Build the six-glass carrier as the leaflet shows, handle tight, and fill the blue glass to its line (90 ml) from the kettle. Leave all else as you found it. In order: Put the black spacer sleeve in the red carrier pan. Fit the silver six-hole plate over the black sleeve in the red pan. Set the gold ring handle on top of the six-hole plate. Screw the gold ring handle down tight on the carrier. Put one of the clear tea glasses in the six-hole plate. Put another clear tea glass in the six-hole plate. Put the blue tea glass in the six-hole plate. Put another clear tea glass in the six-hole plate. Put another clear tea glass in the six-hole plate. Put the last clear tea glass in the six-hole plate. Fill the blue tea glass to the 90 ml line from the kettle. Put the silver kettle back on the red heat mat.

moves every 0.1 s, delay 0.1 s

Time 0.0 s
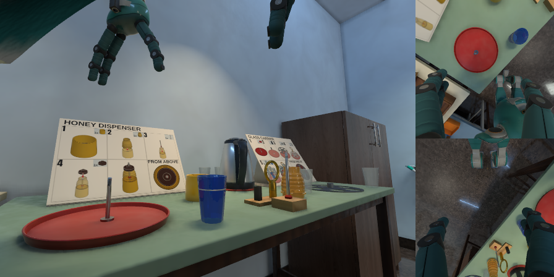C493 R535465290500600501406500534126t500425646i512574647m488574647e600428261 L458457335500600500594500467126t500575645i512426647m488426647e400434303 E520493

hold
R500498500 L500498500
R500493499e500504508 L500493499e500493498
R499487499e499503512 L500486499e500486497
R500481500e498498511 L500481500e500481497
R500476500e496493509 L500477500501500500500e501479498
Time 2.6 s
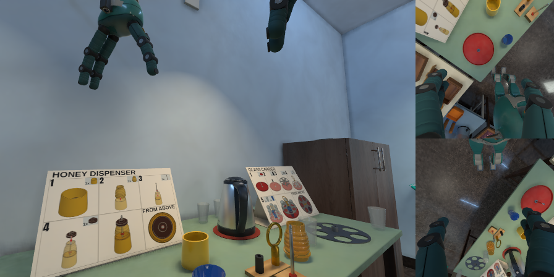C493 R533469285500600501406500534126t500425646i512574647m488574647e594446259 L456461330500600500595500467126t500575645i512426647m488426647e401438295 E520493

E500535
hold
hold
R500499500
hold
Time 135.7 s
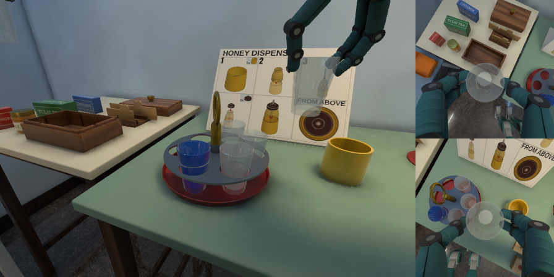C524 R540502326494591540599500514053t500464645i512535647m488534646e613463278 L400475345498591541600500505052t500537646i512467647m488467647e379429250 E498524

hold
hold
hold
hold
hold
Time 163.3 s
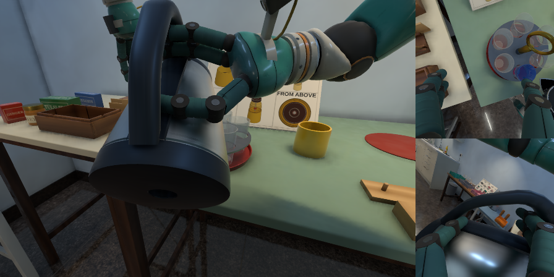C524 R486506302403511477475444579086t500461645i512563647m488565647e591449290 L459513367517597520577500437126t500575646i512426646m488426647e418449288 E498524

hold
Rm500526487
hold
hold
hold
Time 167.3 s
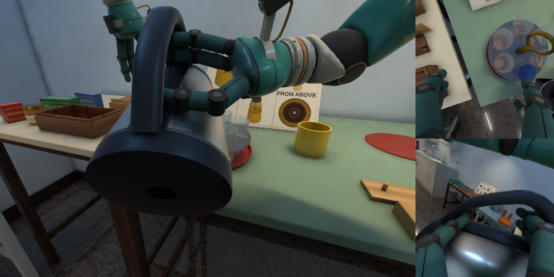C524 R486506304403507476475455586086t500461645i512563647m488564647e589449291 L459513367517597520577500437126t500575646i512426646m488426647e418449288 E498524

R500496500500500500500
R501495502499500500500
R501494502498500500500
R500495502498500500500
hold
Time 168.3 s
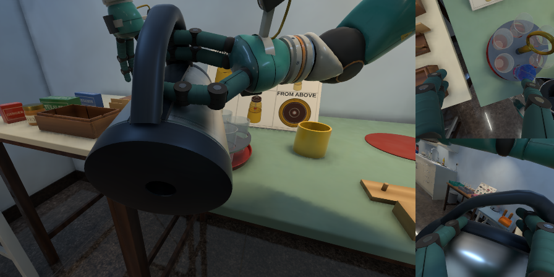C524 R486505305403506476475458587086t500461645i512563647m488565647e588449291 L459513367517597520577500437126t500575646i512426646m488426647e418449288 E498524

R501496500499500500500m500518492
R501495501498500500500
R500495502
hold
Rm500518492
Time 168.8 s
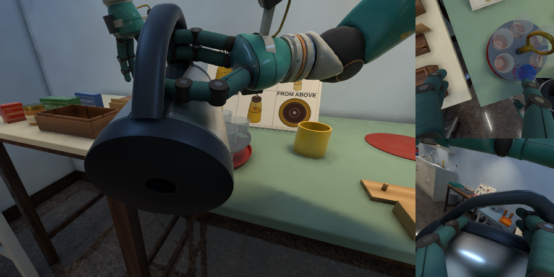C524 R486504306403506476476459588086t500460645i512563647m488565647e588449291 L459513367517597520577500437126t500575646i512426646m488426647e418449288 E498524

R500497499
hold
Rm500518492
R500497499500500500500
R500497500m500518492
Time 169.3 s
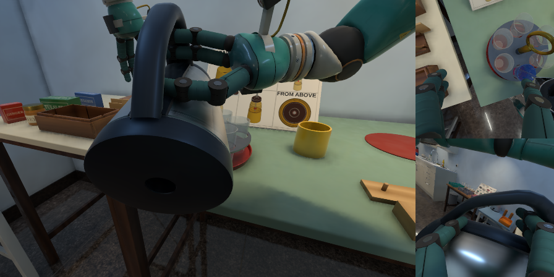C524 R486504306403506476475459588086t500460645i512563647m488564647e588449291 L459513367517597520577500437126t500575646i512426646m488426647e418449288 E498524

R500496500499500500500
hold
hold
hold
Rm500518493
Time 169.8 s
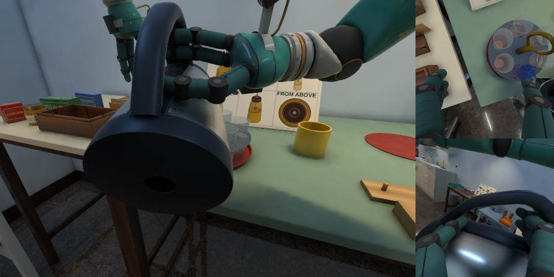C524 R486503306403505476476461589086t500460645i512563647m488564647e588449291 L459513367517597520577500437126t500575646i512426646m488426647e418449288 E498524

Ri500537481
hold
R500497500
hold
R500497500i500535481m500517493
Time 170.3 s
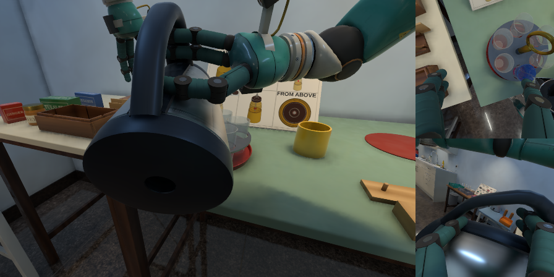C524 R486503306403505476476461589087t500460645i512564647m488565647e588449291 L459513367517597520577500437126t500575646i512426646m488426647e418449288 E498524

hold
Rm500516493
Ri500535481
hold
Ri500534481
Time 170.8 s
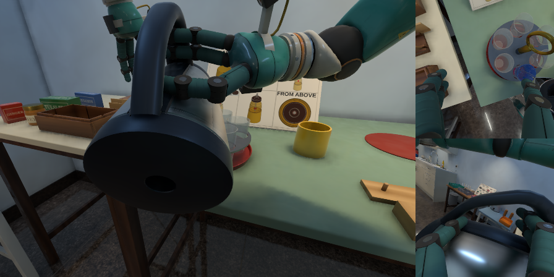C524 R486503306403505476475460589086t500460645i512563647m488564647e588449291 L459513367517597520577500437126t500575646i512426646m488426647e418449288 E498524

hold
R501498499
R501498499501500500500
R500498499
Ri500537482
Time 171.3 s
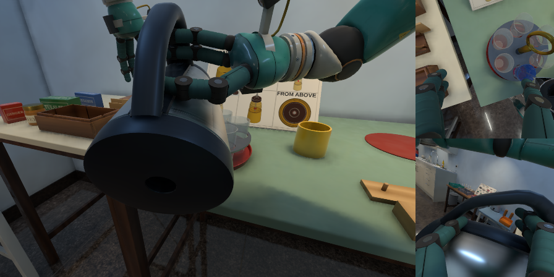C524 R486504306403505476476460588085t500460645i512561647m488563647e588449291 L459513367517597520577500437126t500575646i512426646m488426647e418449288 E498524

Ri500537481
hold
Ri500537481
Rm500518493
hold
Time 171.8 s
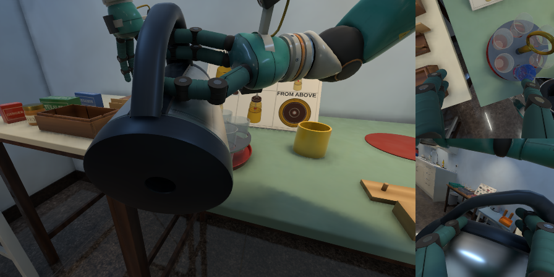C524 R486504306403505476476460588085t500460645i512562647m488564647e588449291 L459513367517597520577500437126t500575646i512426646m488426647e418449288 E498524

R500498498501500500500
R500499497502500500500
Rm500517493
hold
hold
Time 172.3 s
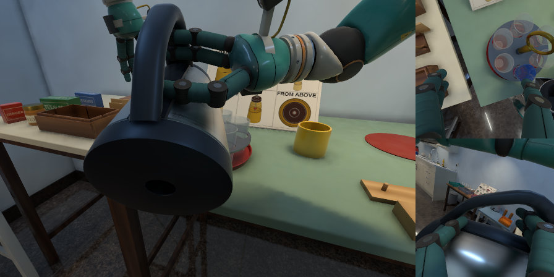C524 R486504306403506476476459588086t500460645i512563647m488564647e588449291 L459513367517597520577500437126t500575646i512426646m488426647e418449288 E498524

hold
hold
hold
hold
Ri500537480m500516493
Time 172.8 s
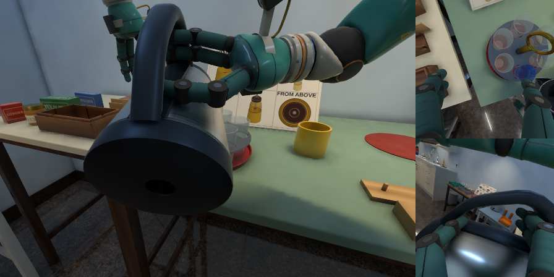C524 R486504306403506476476459588086t500460645i512563647m488564647e588449291 L459513367517597520577500437126t500575646i512426646m488426647e418449288 E498524

hold
hold
hold
hold
hold
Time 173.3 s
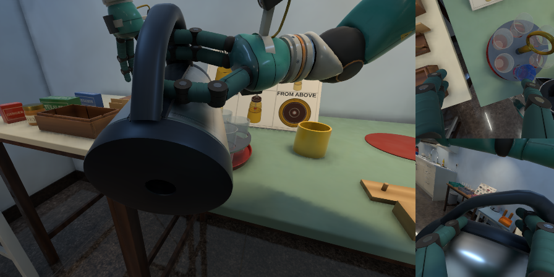C524 R486504306403506476476459588086t500460645i512563647m488564647e588449291 L459513367517597520577500437126t500575646i512426646m488426647e418449288 E498524

hold
hold
Rm500517493
hold
hold
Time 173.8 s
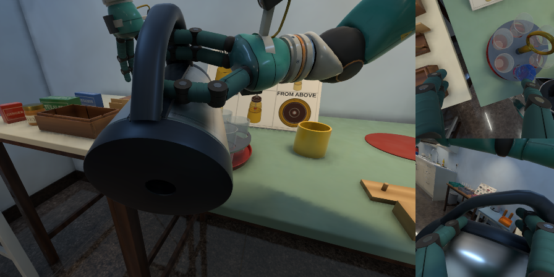C524 R486504306403506476476459588086t500460645i512563647m488564647e588449291 L459513367517597520577500437126t500575646i512426646m488426647e418449288 E498524

hold
R500497500
hold
hold
Rm500518493
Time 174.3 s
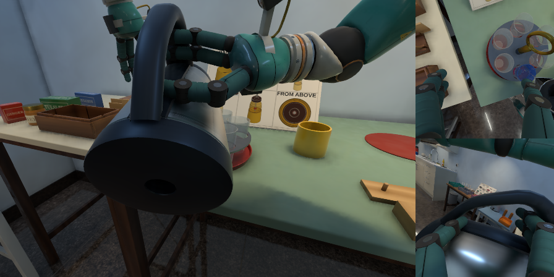C524 R486504306403506476476459588086t500460645i512563647m488564647e588449291 L459513367517597520577500437126t500575646i512426646m488426647e418449288 E498524

hold
Ri500538480
hold
hold
Ri500537480m500517494
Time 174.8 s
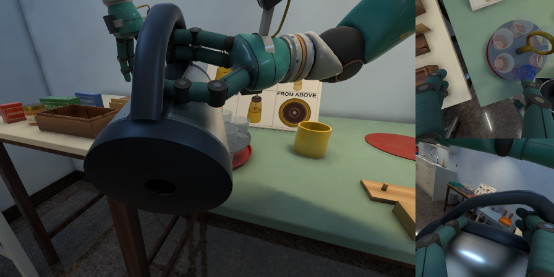C524 R486504306403506476476459588086t500461645i512563647m488564647e588449291 L459513367517597520577500437126t500575646i512426646m488426647e418449288 E498524

R500501496504500500500
R500505491509500500500
R500505488512500499500
R500502489512500499500m500515493
R500499492508499500500i500536480m500514493
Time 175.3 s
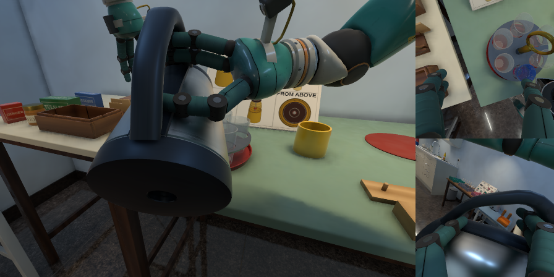C524 R486507302403510477475448581087t500460645i512563647m488566647e591450290 L459513367517597520577500437126t500575646i512426646m488426647e418449288 E498524

R501499496503499500500
hold
hold
R500497500501500500500
hold
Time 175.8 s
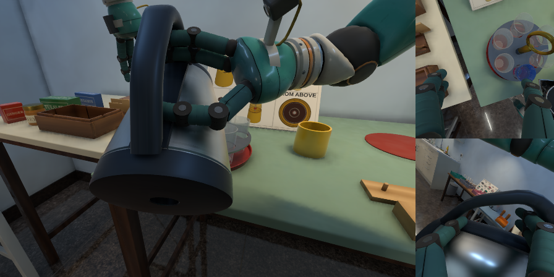C524 R486507301403510477475444579085t500460645i512562647m488563647e591450290 L459513367517597520577500437126t500575646i512426646m488426647e418449288 E498524

hold
Ri500538480
hold
hold
hold
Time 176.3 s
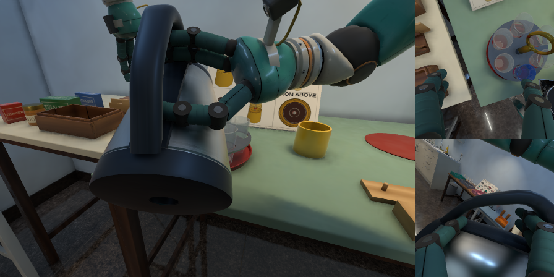C524 R486507301403511477475444579085t500460645i512562647m488563647e591450290 L459513367517597520577500437126t500575646i512426646m488426647e418449288 E498524

Rm500517493
hold
hold
hold
Ri500539480m500518494
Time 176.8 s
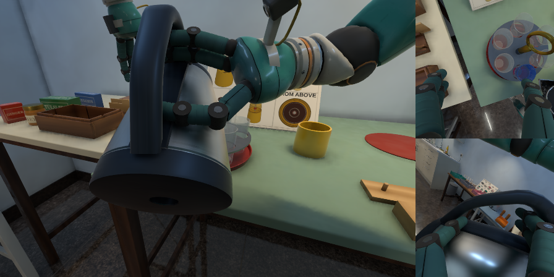C524 R486507301403511477475444579085t500460645i512562647m488563647e591450290 L459513367517597520577500437126t500575646i512426646m488426647e418449288 E498524

hold
Rm500518493
Ri500537480m500516493
hold
Ri500536480
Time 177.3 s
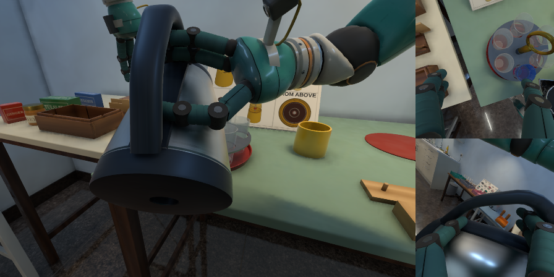C524 R486507301403510477475444579087t500460645i512564648m488565647e591450290 L459513367517597520577500437126t500575646i512426646m488426647e418449288 E498524

Rm500516493
Ri500535480
Ri500535481m500516493
Rm500516493
hold
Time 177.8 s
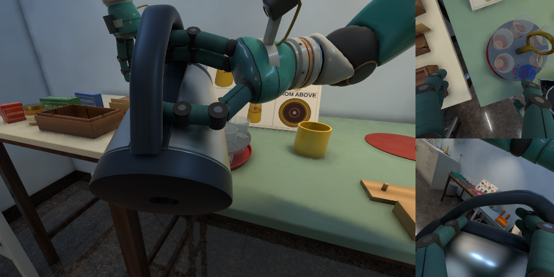C524 R486507301403510477475444579086t500460645i512562648m488564647e591450290 L459513367517597520577500437126t500575646i512426646m488426647e418449288 E498524

hold
Ri500536481
hold
hold
hold
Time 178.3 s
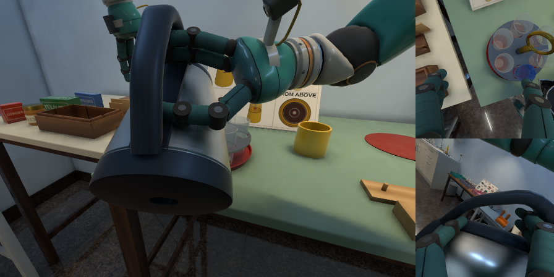C524 R486507301403510477475444579086t500460645i512562648m488563647e591450290 L459513367517597520577500437126t500575646i512426646m488426647e418449288 E498524

Rm500518493
Rm500518492
hold
hold
R500492498504500500500m500519492
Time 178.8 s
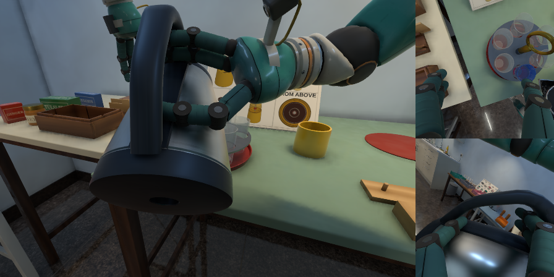C524 R486507301403510477475444579085t500460645i512562648m488562647e591450290 L459513367517597520577500437126t500575646i512426646m488426647e418449288 E498524

R499485497508500500500
R499480494512500499500m500520492
R499480489514500499500
R499482487515500499500m500521492
R500485488515500499500e510486490
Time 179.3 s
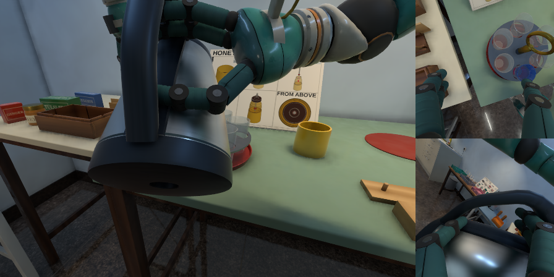C524 R486501298403514479475433570085t500460645i512562648m488562647e594445287 L459512367517597520577500437126t500575646i512426646m488426647e418449288 E498524

R500488489515500500500m500521492
R500490490516499500500m500521492
R500492491516499499500
R500493491516500499500
R500495491516500499500
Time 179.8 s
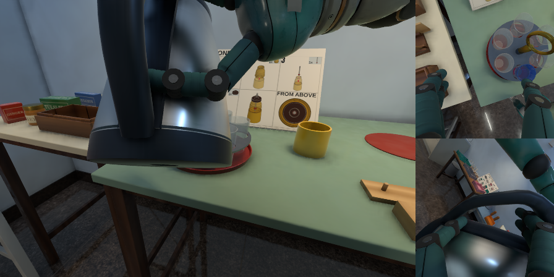C524 R485496293404520484474417549086t500460645i512562648m488564647e600441283 L459513367517597520577500437126t500575646i512426646m488426647e418449288 E498524

R501497493516500500500
R501499494516499500500
R501502495516499499500
R500503496517500499500m500520491
R501504497517500499500
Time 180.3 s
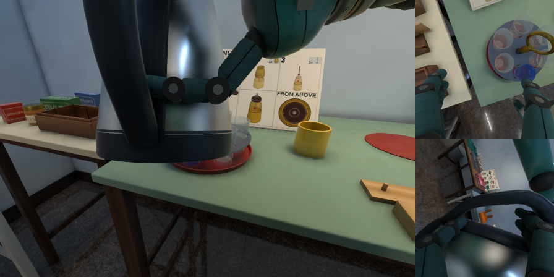C524 R486497290404525489473407526086t500459645i512561648m488564647e605445281 L459513367517597520577500437126t500575646i512426646m488426647e418449288 E498524

R503503498517500500500
R506502500517499500500m500521491
R517502505514502499500
R530501512509505499500
R541501517505507500500
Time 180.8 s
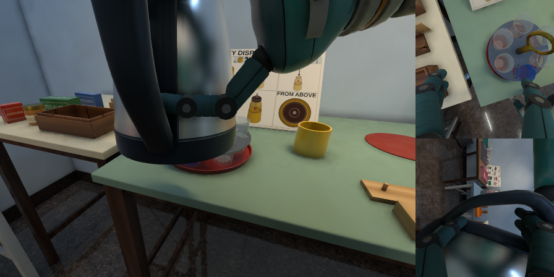C524 R489500290404527498473404502085t500459645i512561648m488563647e611452278 L459512367517597520577500437126t500575646i512426646m488426647e418449288 E498524

R545498520504508500500m500522490
R545497520504508499500e520484470
R544496520503507499500i500538480
R544496521503507500500m500523490
R545497521504507500500
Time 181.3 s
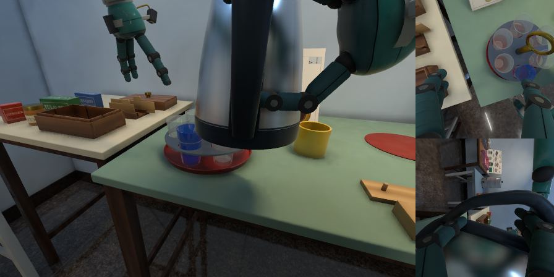C524 R512501301405528511473404505085t500459645i512561648m488562647e623445263 L459512367517597520577500436126t500575646i512426646m488426647e418449288 E498524

R546497521504507499500m500524490
R545497521504508499500
R544497520504508499500
R544497520503507499500m500524489
R545496521503507499500
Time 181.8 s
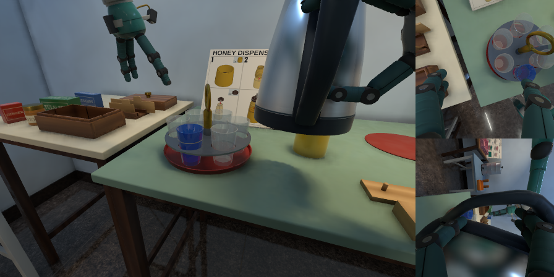C524 R537501313407527524474404509085t500459645i512561648m488563647e630445249 L459512367517597520577500437126t500575646i512426646m488426647e418449288 E498524

R545497521504508498500
R544497520504508498500m500525489
R544496520504508499500i500539480e502499492
R544497520504507499500
R544497521504507498500
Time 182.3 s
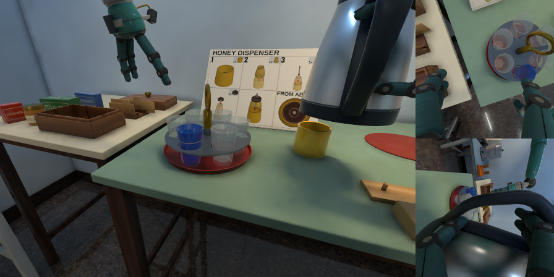C524 R564501326412528538476404513085t500459645i512561648m488563647e632445243 L459512367517597520577500437126t500575646i512426646m488426647e418449288 E498524

R544500520503508498500m500525489
R544502520504508498500m500526489
R543506520504508498500
R541510520503507498500m500525488
R541515519503507498500i500537480
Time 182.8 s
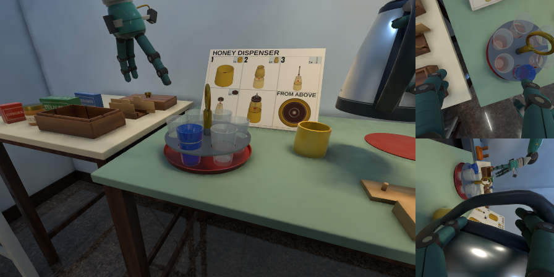C524 R585504337417528549477404515086t500460645i512562648m488564647e632447245 L459512367517597520577500437126t500575646i512426646m488426647e418449288 E498524

R540518518503507498500e494510520
R539519518503507498500
R539519518503507497500
R539521517503507497500
R540520518503507497500m500526488
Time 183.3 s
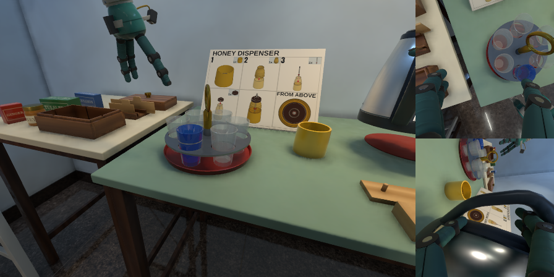C524 R607515347424528559479404518086t500460645i512562648m488563647e628455257 L459513367517597520577500437126t500575646i512426646m488426647e418449288 E498524

R537519517503507497500
R533519515503507497500
R523517510
R513514505
R505512502m500527488
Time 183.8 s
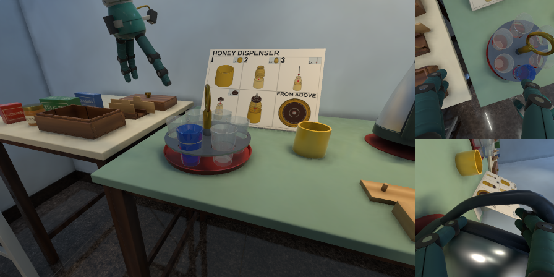C524 R625528356430528566481404520086t500460645i512562648m488563647e622477267 L459513367517597520577500437126t500575646i512426646m488426647e418449288 E498524

R503511501
R502509500i500537481
R502508500502501498500t500455491i500532484m500523490
R502508500501501498500t500487500i500502497m500497498
Rt500495501i500492499m500490500
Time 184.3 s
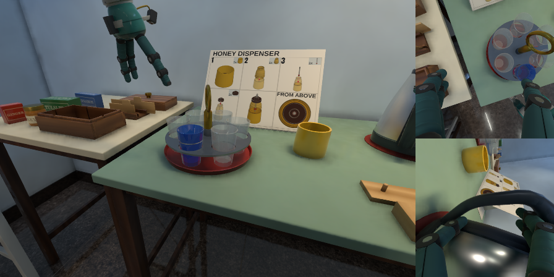C524 R626534357431527567480404518087t500461644i512564647m488566647e618488269 L459513367517597520577500437126t500575646i512426646m488426647e419449288 E498524

Rt500497501i500490499m500488500
Ri500489500m500487500
Ri500488500m500487500
Rt500499500i500487500m500488500
Rt500501500i500488500m500487500
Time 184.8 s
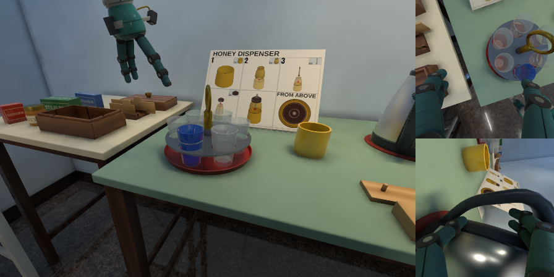C524 R626534357431527568480404517072t500459645i512548647m488549646e619488269 L459513367517597520577500437126t500575646i512426646m488426647e419449288 E498524

Rt500502500i500490500m500489500
Rt500504500i500495500m500495500
Rt500504500i500496500m500496500
Rt500506500i500495500m500496500
Rt500517497i500487498m500487498
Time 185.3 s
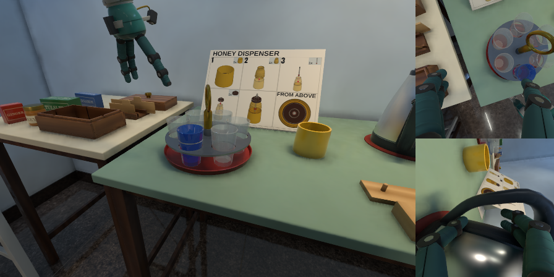C524 R626534357431527568480404518058t500461645i512536647m488536646e618488269 L459513367517597520577500437126t500575646i512426646m488426647e419449288 E498524

Rt500526493i500481496m500481496
Rt500499500i500503500m500502500
Rt500489503m500508502
Rt500481504m500511502
Rt500486502m500507501
